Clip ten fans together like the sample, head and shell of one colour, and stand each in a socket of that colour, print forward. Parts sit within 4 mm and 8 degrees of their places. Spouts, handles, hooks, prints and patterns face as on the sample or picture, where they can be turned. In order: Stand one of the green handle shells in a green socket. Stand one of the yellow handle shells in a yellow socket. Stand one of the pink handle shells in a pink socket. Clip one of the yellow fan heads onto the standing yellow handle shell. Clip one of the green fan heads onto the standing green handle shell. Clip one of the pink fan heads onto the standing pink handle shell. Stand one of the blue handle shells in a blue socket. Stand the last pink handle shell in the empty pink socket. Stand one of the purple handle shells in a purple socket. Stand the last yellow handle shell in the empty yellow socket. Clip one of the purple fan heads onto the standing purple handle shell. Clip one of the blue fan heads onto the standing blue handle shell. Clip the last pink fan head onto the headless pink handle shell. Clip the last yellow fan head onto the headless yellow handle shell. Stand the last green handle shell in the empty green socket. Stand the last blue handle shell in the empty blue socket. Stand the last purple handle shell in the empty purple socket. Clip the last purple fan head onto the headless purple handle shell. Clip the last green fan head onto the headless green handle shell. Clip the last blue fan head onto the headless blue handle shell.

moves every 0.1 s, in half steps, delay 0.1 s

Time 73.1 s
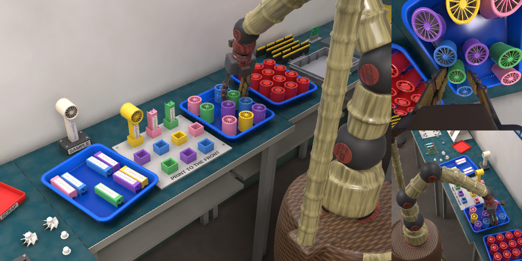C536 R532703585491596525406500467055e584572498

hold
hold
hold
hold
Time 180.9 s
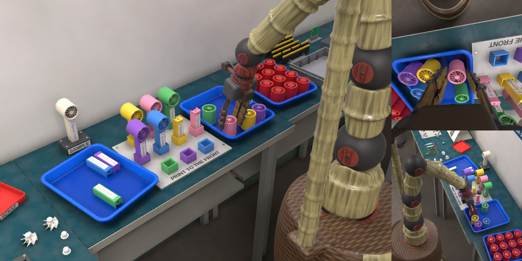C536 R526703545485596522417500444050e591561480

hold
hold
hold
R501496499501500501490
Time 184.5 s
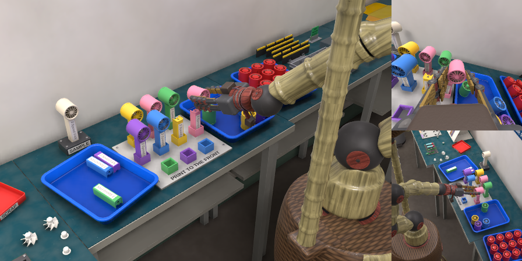C536 R504679542440535572572484567047e624593462

R492516497473506555500
R496516499480504539500
R501516499489502525500
R503510500494500511500
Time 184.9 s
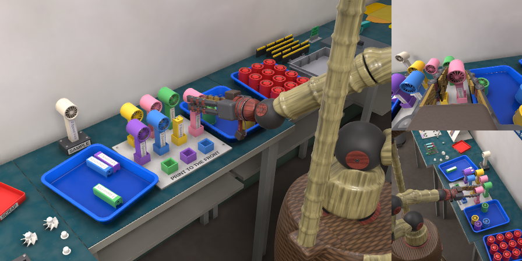C536 R501683541434527570574515565047e628607459

hold
hold
hold
hold
hold
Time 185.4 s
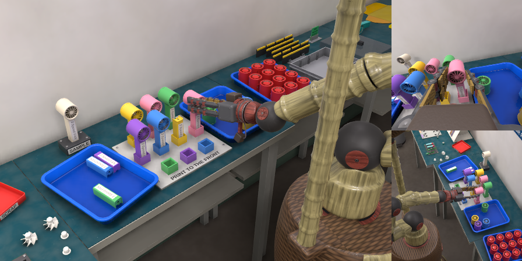C536 R502684541433527569574517565047e629608459

hold
R504500499497500500500
R504504499
R504506499499500499500e500508500
R503508500e497504503
R501510499e491498503
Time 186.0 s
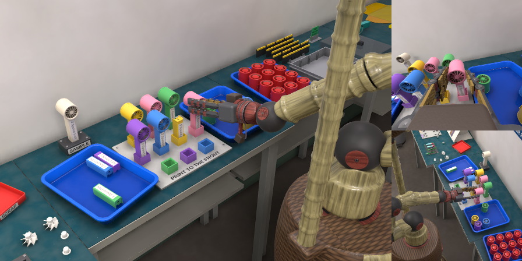C536 R502685541433528569574517565047e629609459

R501510499499500499500e487494504
R503512500e487492504
R503514500496500499500
R501516499
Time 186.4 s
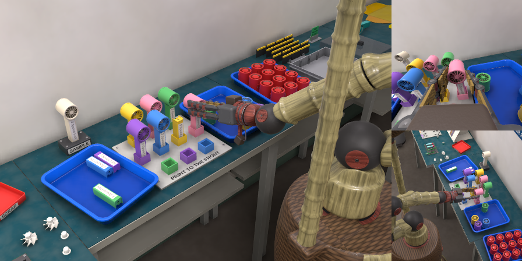C536 R502687541433528569574517565047e627608459

hold
R501506499497500497500
R501496499499500499500
R501490499
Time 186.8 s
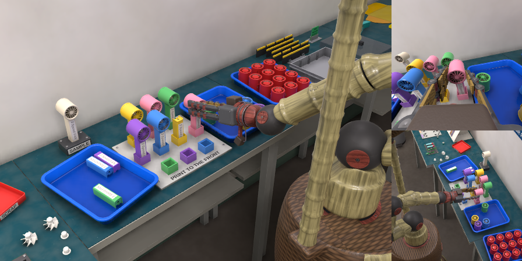C536 R502687541433528569574517565047e627608460

R501484499
R503484500
hold
hold
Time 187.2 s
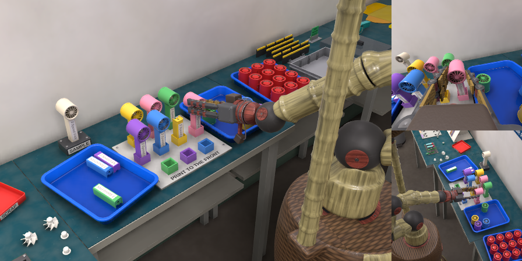C536 R502685541434529569574517564047e627607459

hold
hold
R501502499
R501508499500500500510e493500501
R503508500500498500507e493498501
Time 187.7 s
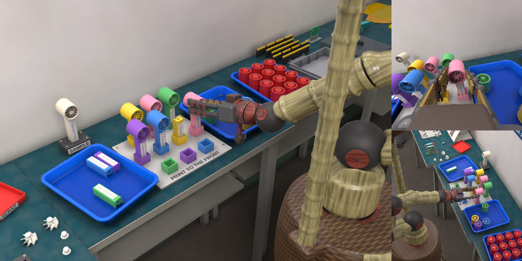C536 R502686541434529569574517564047e627607460

hold
R504498499
hold
hold
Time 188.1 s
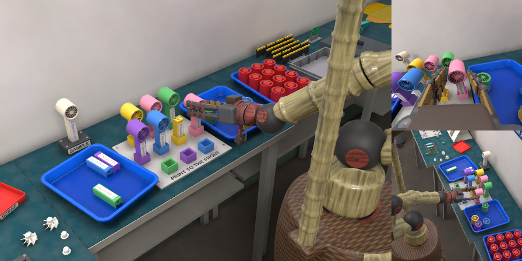C536 R502687541433529568574517565056e626607459

hold
hold
hold
hold
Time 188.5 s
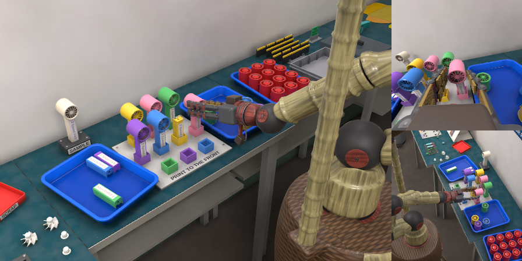C536 R502687541433529568574517565054e627607459

hold
hold
R514484489
R524468479494504503500
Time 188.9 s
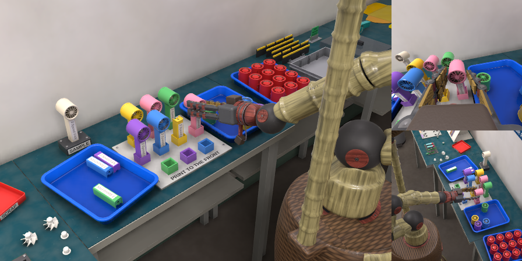C536 R502687541433529568574517565054e627607459

R528452478474518514500
R526446483453532524500
R525452494436544532500
R530462507429550536500
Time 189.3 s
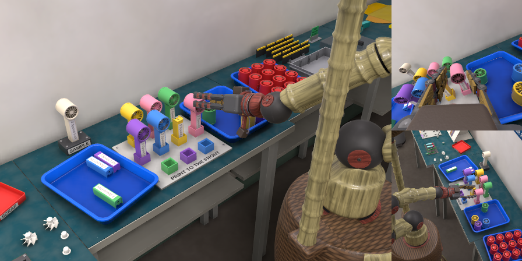C536 R507678537440537571579538547054e633599460

R535484516426556539500
R541502521428560541500
R542514523430564541500
R541516521433566541500
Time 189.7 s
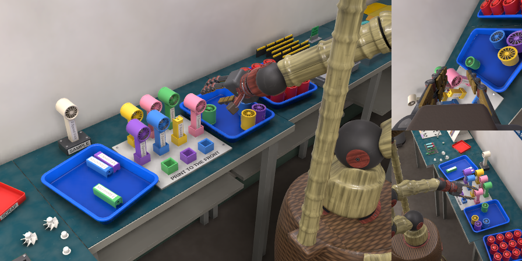C536 R515676540455559567571570486054e631587458

R541518519436566538500
R541520519438568536500
R541522519438570534500
R542522520438572531500
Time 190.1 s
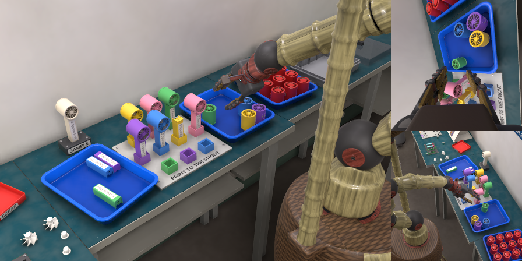C536 R523680545467577555530564429054e624578456

R544524521438574528500
R545526520439574524500
R549530521440572519500
R549534521442568515500
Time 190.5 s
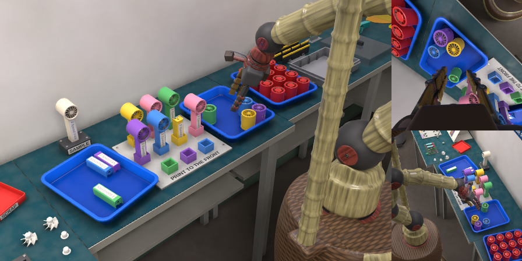C536 R531686549474591532476526406054e612571459

R538532519459548510500
R524526510479526504500
R511514500493510501500
R506502497
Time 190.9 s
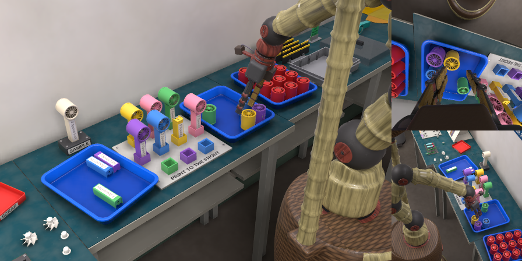C536 R538692553476596515448500415054e603569467

hold
hold
hold
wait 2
R501504499499500499500
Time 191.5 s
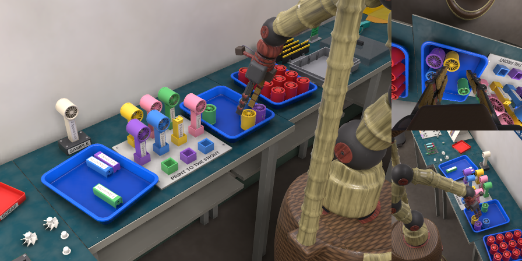C536 R538693552476596515447500415054e603570468

R501512499
R501516501499500499500
R500512500
R492506491
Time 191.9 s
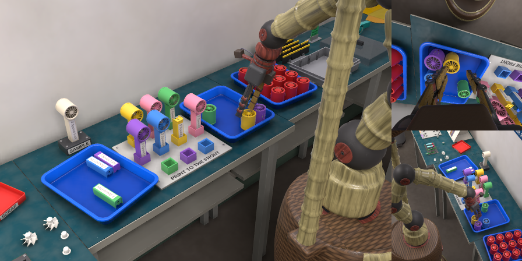C536 R538696553477596514447500415054e601570470

R483502480
R478500474
R477500477
R485500484
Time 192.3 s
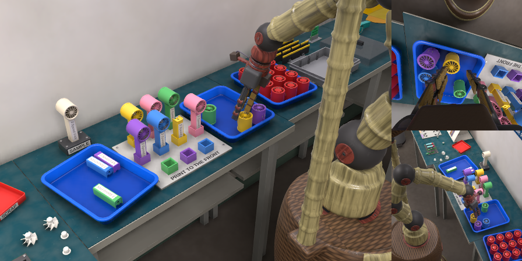C536 R534696549477596515447501415054e602570470

R494496491
R501488496
R507480499
R521480504
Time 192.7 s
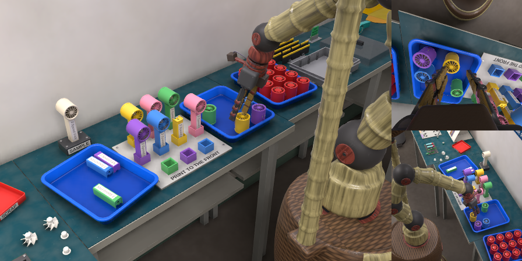C536 R532695548477596514447500415054e602570470

R534486509
R528494509
R513496504
hold
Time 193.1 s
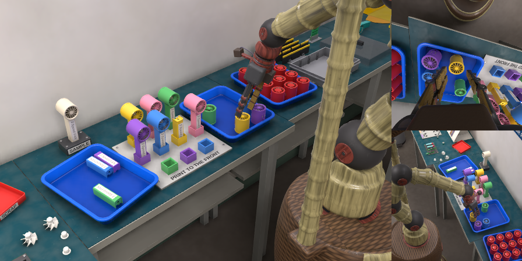C536 R537693549476596514447500415054e604569467

hold
hold
hold
R501506499
R501516499
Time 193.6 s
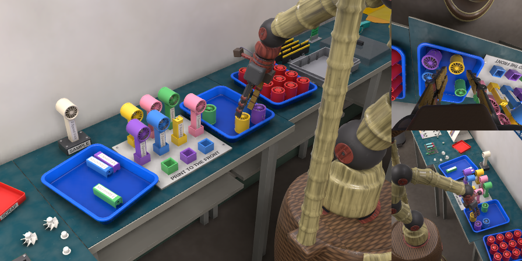C536 R537693549477596514447500415054e604569467

R501528499
R503532500
R503530500
R503522500
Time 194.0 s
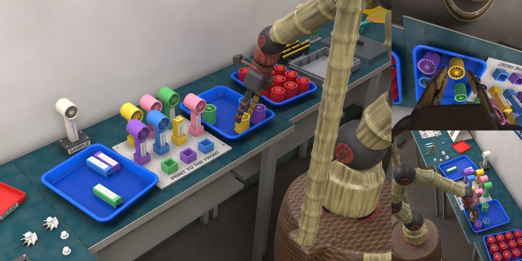C536 R537699549477596514447500415054e602570470

R501512499
hold
hold
R503496500500500500486
hold
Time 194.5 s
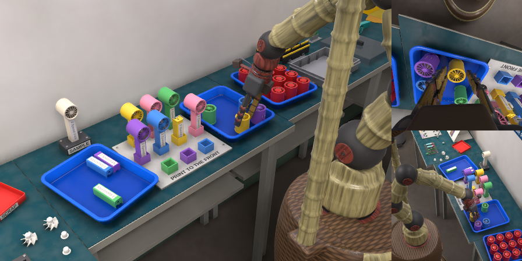C536 R537702549477596514447500415054e600570472

hold
hold
hold
hold
hold
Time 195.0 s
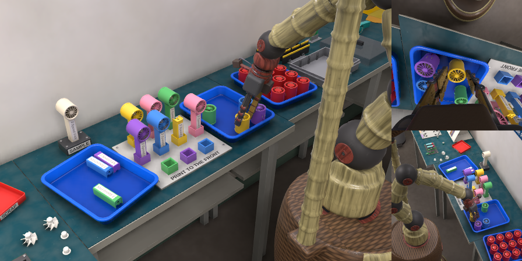C536 R537702549477596514447500415048e600570472

hold
hold
R504498499500500500490
hold
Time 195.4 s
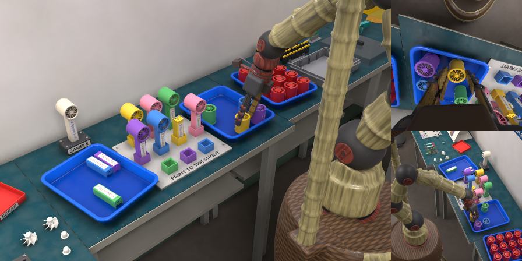C536 R537702549477596514447500415047e600570472

hold
R501498499
hold
hold
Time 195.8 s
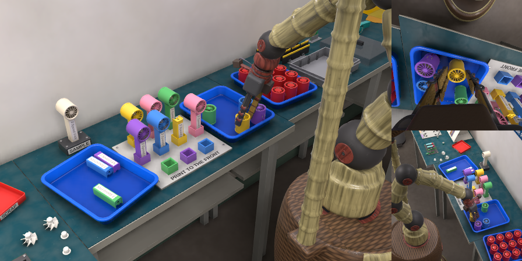C536 R537702549477596514447500415047e600570472

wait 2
R501474499
R503446500501498499500
R507410501511486497500
R513392499523472494500
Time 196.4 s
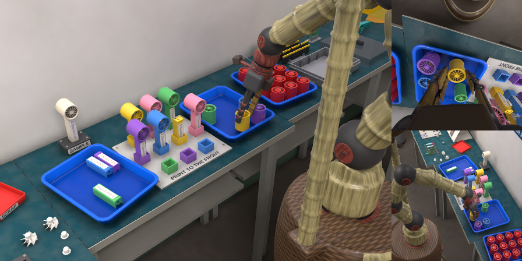C536 R537697549477596514448500415047e602570469

R511398492538452490500
R500420480551434483500
R472446472557426478500
R446462466557426475500
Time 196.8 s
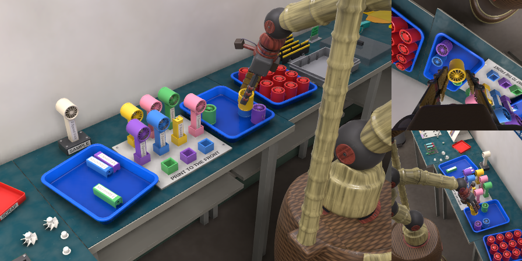C536 R538678548477592531478526406047e616570454

R434474464557426472500
R432476463557428469500
R435476463557430466500
R437476464558430465500
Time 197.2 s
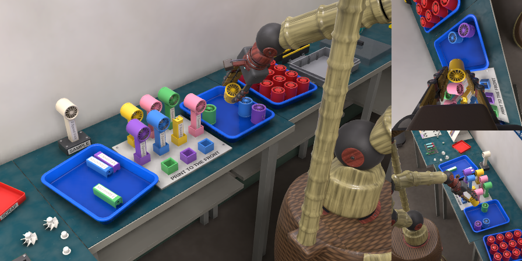C536 R525672541472579554534561428047e628574455

R437476464560432464500
R434478464562434461500
R431482464564438459500
R427490466565440461500
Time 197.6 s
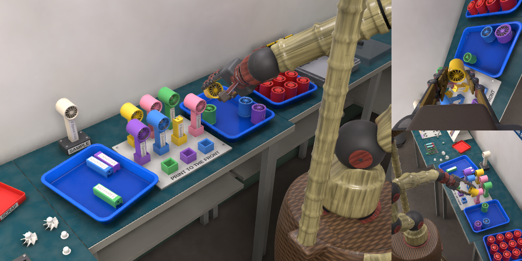C536 R512668533461562568574565484047e629577464

R422510470568444461500
R424530477570446462500
R438556494564454468500
R460570508554462475500
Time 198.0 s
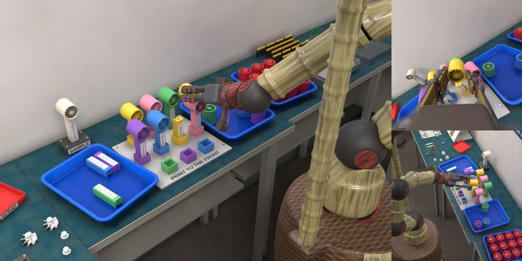C536 R495670527446540574584534542047e617580469

R482562513535474485500e441534503
R493540510517486492500
R501516507506496497500
R503504503
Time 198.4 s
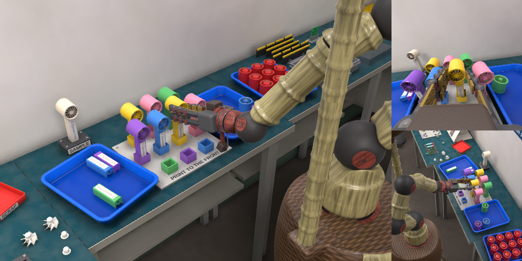C536 R489682528436528571576509565047e604587470

R504498501
hold
hold
hold
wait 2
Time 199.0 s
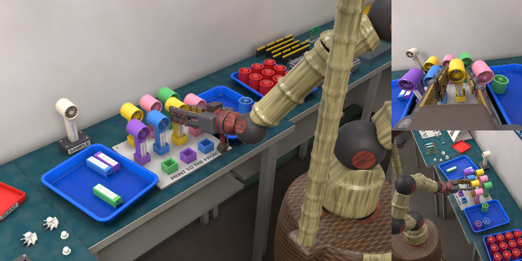C536 R489683529436527572576508565047e603587470

hold
R504500499
R504506499
R503510497500498500500
R503512497
R503512500
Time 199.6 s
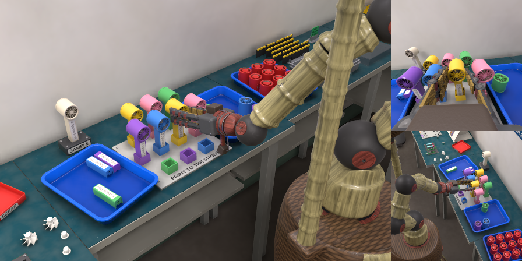C536 R489685529436528571575508565047e603588470

R503512500499500499500
R503512500
R504514499497500497500
R503516500
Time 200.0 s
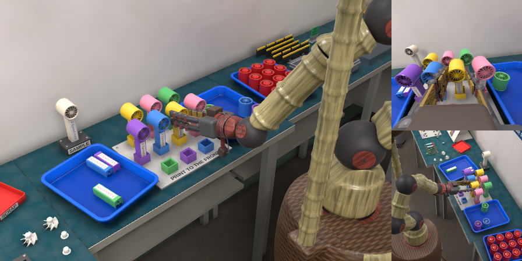C536 R489687528435527571575508565047e601589471

hold
R503506500499500499500
R503498500
R503490500499500499500
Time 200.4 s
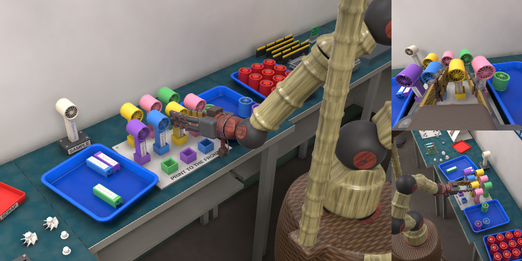C536 R489687528435527571575508565047e601589470

R503484500500500500500
R504484499
hold
hold
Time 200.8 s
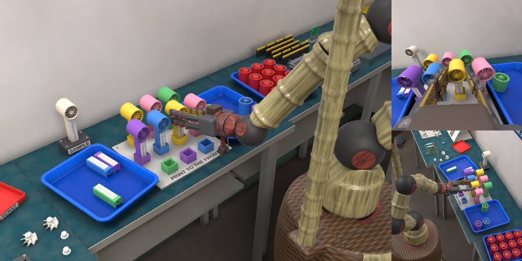C536 R489685529435528571575508565047e603588470

hold
hold
R503502500
R503508500500500500510
R501506499500500500508
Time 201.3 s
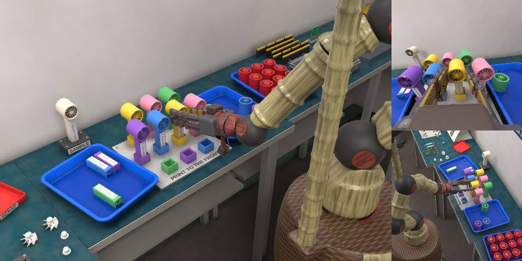C536 R489686529435528571575508565047e603588470

R501500499
hold
hold
hold
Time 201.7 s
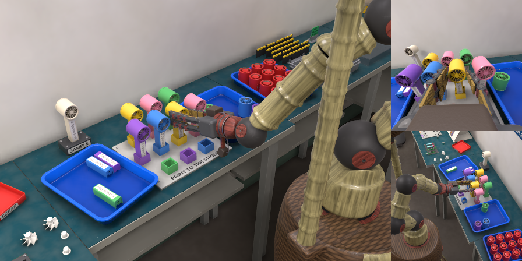C536 R489687528435528571575508565055e602588470

hold
hold
R516484487501500499500
R524468473503498494500
R516452462511492477500
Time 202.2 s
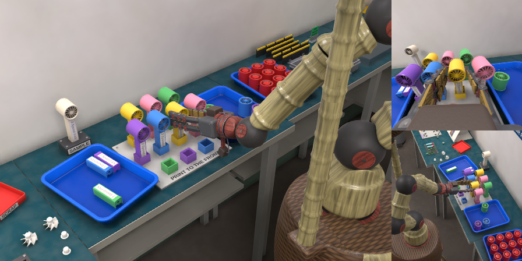C536 R490686528436528571575507565055e603588470

R497448455521484456480
R468464445530476439500
R445482436534470429500
R435496435536464425500
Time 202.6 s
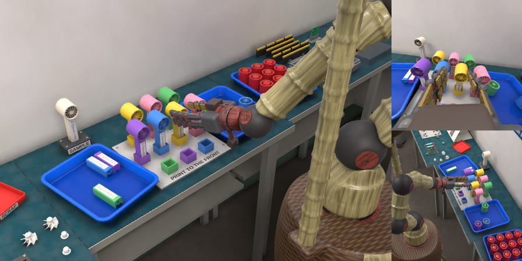C536 R489677519437536569566479572055e608579470

R438498437536460425500
R447498440536456428500
R449498443534452429500
R451500445533448431500
